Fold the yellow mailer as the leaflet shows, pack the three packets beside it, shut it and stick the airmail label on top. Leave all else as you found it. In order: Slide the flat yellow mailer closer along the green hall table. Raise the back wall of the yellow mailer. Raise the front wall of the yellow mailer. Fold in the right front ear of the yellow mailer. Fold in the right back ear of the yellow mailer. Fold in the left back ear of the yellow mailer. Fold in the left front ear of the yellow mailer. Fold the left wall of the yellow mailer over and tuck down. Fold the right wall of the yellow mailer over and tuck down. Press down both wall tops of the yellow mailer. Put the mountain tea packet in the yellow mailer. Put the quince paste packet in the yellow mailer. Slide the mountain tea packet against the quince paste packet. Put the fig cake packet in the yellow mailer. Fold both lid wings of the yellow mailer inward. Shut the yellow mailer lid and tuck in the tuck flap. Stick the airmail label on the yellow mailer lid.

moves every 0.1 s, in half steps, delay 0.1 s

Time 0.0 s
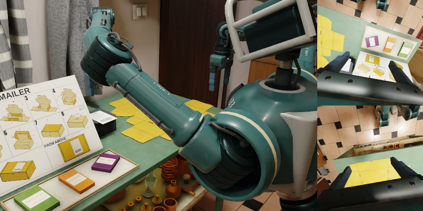C522 R563590535499600500440500420110e638538530 L460576474501600500440500420110e476534402

hold
B500499500
B500496500
B500492499
B500488498
B500485498
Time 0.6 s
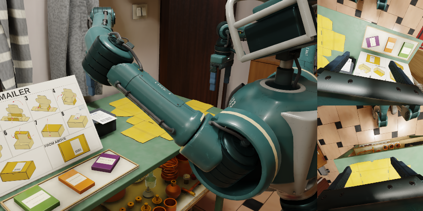C522 R564590537499600500439500420110e639538531 L461576475501600500440501420110e477534403

B500482498
B500478497
B500475497
B500472497
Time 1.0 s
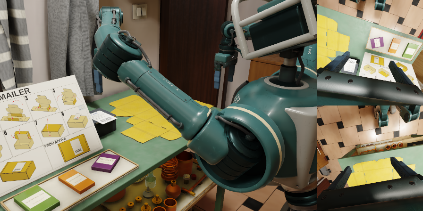C522 R569590543499600501439500421110e644538537 L467576483501600500440501420110e482534411

B500470496
B500468496
B500466496
B500464495
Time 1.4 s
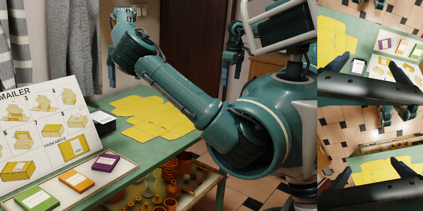C522 R579590554499600500438500422110e654538547 L475576495501600500439500421110e490534422

B499463495
B499463495
B500463496
B500463496
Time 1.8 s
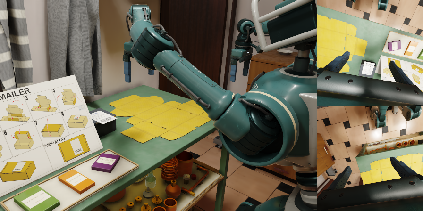C522 R591590567499600500437500422110e666538559 L487576509501600500438500422110e500534437

B500463495
B500464495
B500465496
B500467496
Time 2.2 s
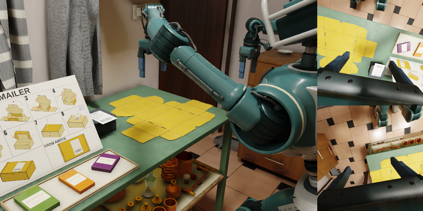C522 R603590580499600500436500423110e678538571 L498576524501600500437500423110e510534451

B500469496
B500472496
B500475497
B500477497
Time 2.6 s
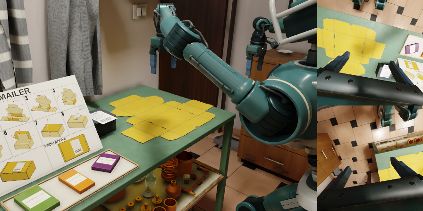C522 R613590591499600500435500424110e688538581 L508576536501600500436500424110e519534463

B500480498
B500483498
B500487498
B500491499
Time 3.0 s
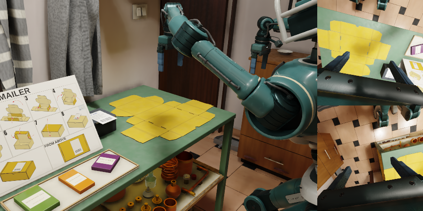C522 R620590598499600500434500425110e695538587 L514576544501600500435500424110e525534471

B500495499
hold
hold
hold
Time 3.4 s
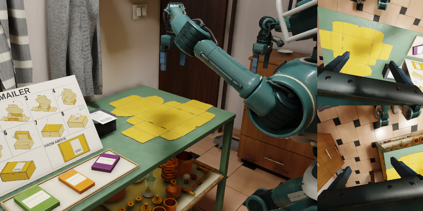C522 R622590600499600500434500425110e697538589 L516576546501600500435500424110e527534473

hold
R496500497497504504500
R491500494492512511500
R485500493489520516500e515510497
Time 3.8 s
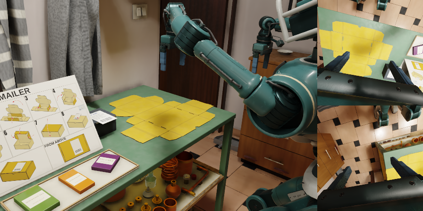C522 R622590599498600500433499426110e697539589 L516576546501600500435500424110e526534473

R479500490484526522500e517510495
R472496487477532526500e521520498
R464490487470538531500e525528498
R457482488465544536500e527532497
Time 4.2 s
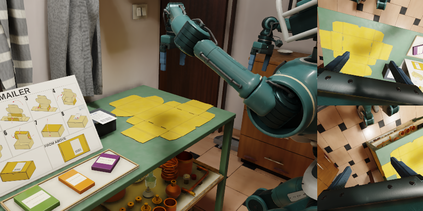C522 R617590597481598489422478441110e701542589 L516576546501600500435500424110e526534473

R449472489457550539500e529538499
R445460492448556542500e526546501
R441450500438558542500e524552502
R439436510429558544500e520554503
